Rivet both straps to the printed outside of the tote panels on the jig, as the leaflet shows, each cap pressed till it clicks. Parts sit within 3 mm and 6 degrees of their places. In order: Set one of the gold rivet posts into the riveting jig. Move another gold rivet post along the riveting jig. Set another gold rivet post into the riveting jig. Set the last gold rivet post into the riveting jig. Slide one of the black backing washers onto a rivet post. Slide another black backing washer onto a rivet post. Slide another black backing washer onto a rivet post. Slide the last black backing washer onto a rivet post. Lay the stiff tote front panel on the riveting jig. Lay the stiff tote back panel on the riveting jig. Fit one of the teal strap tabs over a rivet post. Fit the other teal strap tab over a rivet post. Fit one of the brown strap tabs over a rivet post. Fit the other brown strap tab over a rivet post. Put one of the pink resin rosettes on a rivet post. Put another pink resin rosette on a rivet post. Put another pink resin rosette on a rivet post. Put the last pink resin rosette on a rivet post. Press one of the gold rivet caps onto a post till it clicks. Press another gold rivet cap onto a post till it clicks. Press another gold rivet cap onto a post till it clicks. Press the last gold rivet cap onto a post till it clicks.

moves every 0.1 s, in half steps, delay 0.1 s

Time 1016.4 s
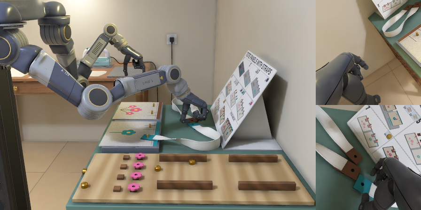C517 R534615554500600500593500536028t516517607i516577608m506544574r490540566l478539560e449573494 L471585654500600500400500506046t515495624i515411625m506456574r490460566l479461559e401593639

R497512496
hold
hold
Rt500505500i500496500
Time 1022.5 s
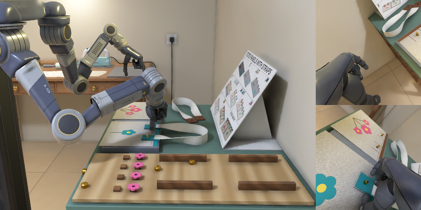C517 R493612539500600500505500600030t516516607i516578608m506544573r490540564l479539559e434585473 L471585654500600500400500506046t515495624i515411625m506456574r490460566l479461559e401593639

Rm500500501r500500502
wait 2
Lt500502500i500497500
Lt500507501i500492500
Lt500510500i500488499
Lt500511500i500490499
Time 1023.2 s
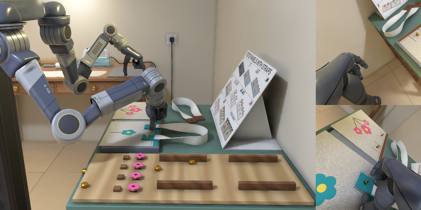C517 R493612539500600500505500600030t516516607i516578608m506544574r490540566l479539559e434585473 L471585654500600500400500506054t515500625i515405625m506456574r490460566l479461559e401593639

Lt500509499
Lt500507498i500496499
Lt500504499
hold
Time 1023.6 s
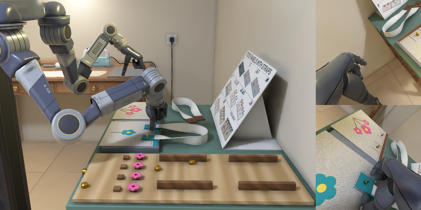C517 R493612539500600500505500600030t516516607i516578608m506544574r490540566l479539559e434585473 L471585654500600500400500506071t515512623i515396624m506456574r490460566l479461559e401593639

hold
hold
R499494497 L500498496t500499501i500501501
R499474497 L513500479500498500500t500490502i500515502
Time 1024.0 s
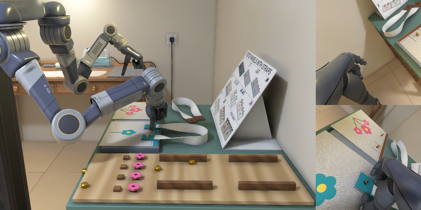C517 R493612539500600500505500600030t516516607i516578608m506544574r490540566l479539559e434585473 L471585654500600500400500506072t515512623i515395624m506456574r490460566l479461559e401593639

R499450497500502500500 L528504458500494500500t500489501i500517499
R494426490500506500500 L541506436500490500500t500488500i500511499
R491410478500510500500 L553506421500488500500t500491497i500509487
R486414457500516500500 L556508414500486500500t500490492i501511484
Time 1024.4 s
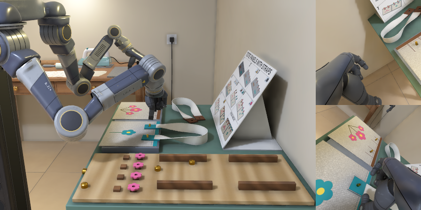C517 R493599538500600500509500600030t516516607i516578608m506544574r490540566l479539559e437582473 L479587643500600500400500500050t515499624i515412624m506456574r490460566l479461559e404594637

R478428440500524500500e492490462 L558508415501486498500t501487483i502510486e538496492
R472452426500530500500 L558506415501486498500i502509494
R470476420499534502500 L556506414500486500500t500489491i501510499
R471490419499534502500 L556508414500486500500t500490497i501512500
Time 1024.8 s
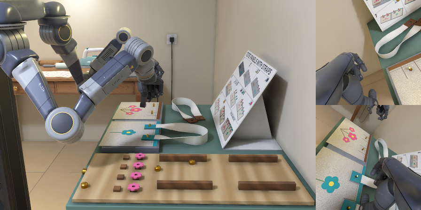C517 R488586524501600500528499596030t516516607i516578608m506544574r490540566l479539559e435581465 L493589624500600500401500489028t516484608i517427608m506456574r490460566l479461559e413593635

R470498418500534500500 L558508415501488498500t501489499i500505500
R470500418500534500500 L558508415499488497500t502491499i501505499
R470498420499536502500 L557508417499486497500t501494500i500504500
R470500420499536502500 L557508417501486498500t500496500i500501500e566472475
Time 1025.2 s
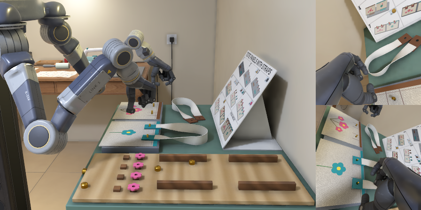C517 R482585505501600500553499585030t516516607i516578608m506544574r490540566l479539559e422587461 L506591605500600500402500479011t518472606i518436608m506456574r490460566l479461559e427590631

R471500419499534502500 L557508417500486500500t499503499i500503499m500500499
R471498419499534502500 L559510418498486499500t500501500i500501500m500500501
R471498419500534500500e455510491 L557512417499486497500
R469500420500534500500e450504479 L556516419501488498500t500498499i500502499m500500499r500500499
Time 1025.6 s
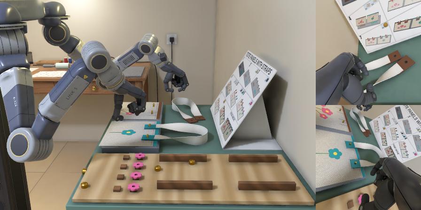C517 R476585487500600501574499567030t516516607i516578608m506544574r490540566l479539559e411592459 L520593587500600500405500468009t517471606i518438608m507457574r490460566l479461559e442583623

R469500420497534501500e453502483 L554526424501488498500t500497500i500501500m499500500r500500501
R470498420497534501500e462504495 L542548438498490499500t500498499i500502499r499500500
R470498420500534500500e469506500 L530568457498494499500t501496499i501503499m500500498r500500498l500499499
R470498420500534500500 L514566480t500499500i500499500m500500501r500500501l500500501
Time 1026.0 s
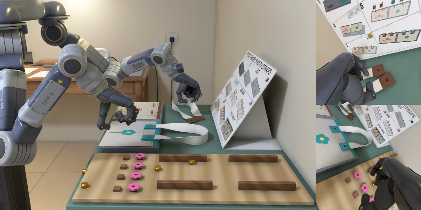C517 R470585468500600500589500545030t516516607i516578608m506544574r490540566l479539559e401593457 L531602571500600500408500461005t517468606i518439607m506457574r490460566l479461559e451577611

R470498420499534502500 L501552498t500500501m500500501r500500501l500500501
R470500422499534502500 L496528504
R470500422497536501500 L498508504
R472498421498534499500
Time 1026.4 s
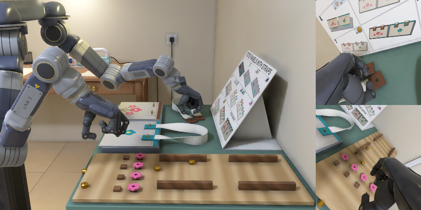C517 R463585450500600500598500519030t516516607i516578608m506544574r490540566l479539559e395594457 L532611569500600500408500460005t517468606i518438607m506457574r490460566l479461560e450580609

R473498424500532500500 L498500504500498500500
R478498440499526502500
R484498461498518499500 L497498501
R491498482498510499500
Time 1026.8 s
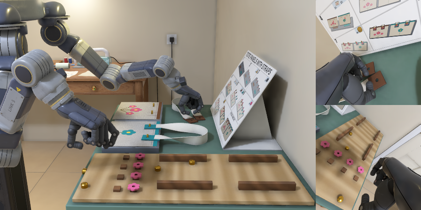C517 R459585436500600500600500499030t516516607i516578608m506544574r490540566l479539559e392594456 L532611569500600500409500459005t517468606i518438607m506457574r490460566l479461560e450580609

R496498496
hold
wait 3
R500498504 L498500504
R499498506 L500500504
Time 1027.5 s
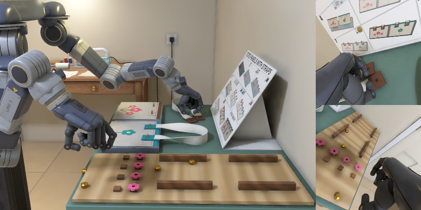C517 R458585433500600500600500494030t516516607i516578608m506544574r490540566l479539559e392594456 L532611569500600500409500459005t517468606i518438607m506457574r490460566l479461560e450580609

hold
hold
hold
L497512501
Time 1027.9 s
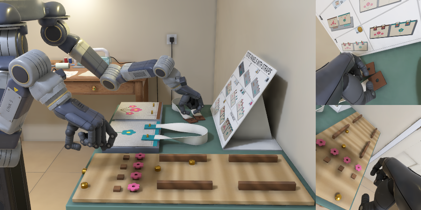C517 R458585434500600500600500494030t516516607i516578608m506544574r490540566l479539559e392594457 L532611570500600500409500459005t517468606i518438607m506457574r490460566l479461560e450580609

L496526500
L496526500
L496518500
L487510496
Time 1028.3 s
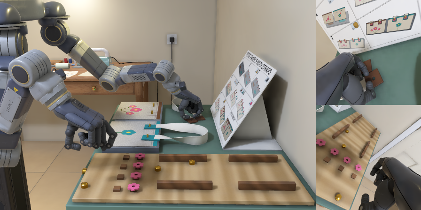C517 R458585433500600500600500494030t516516607i516578608m506544574r490540566l479539559e392594457 L532616569500600500409500459005t517468606i518438607m506457574r490460566l479461560e448581609

L477504493
L473498491
L477498493
L486496497
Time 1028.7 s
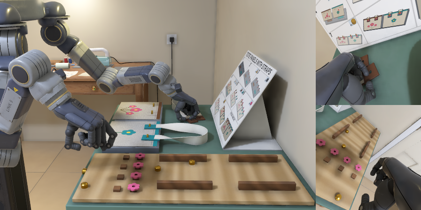C517 R458585433500600500600500494030t516516607i516578608m506544574r490540566l479539559e392594457 L528617567500600500409500459005t517468606i518438607m506457574r490460566l479461560e446583609

L496492500t500505500i499496500
Lt499513500i498487500
Lt498513500i498486500e504494504
L497498501
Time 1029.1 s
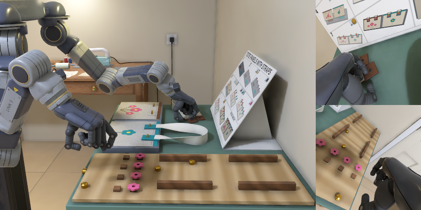C517 R458585433500600500600500494030t516516607i516578608m506544574r490540566l479539559e392594457 L527616567500600500409500459018t517476607i517430608m506457574r490460566l479461560e446584609

Lt500504500
hold
hold
hold
L499506502
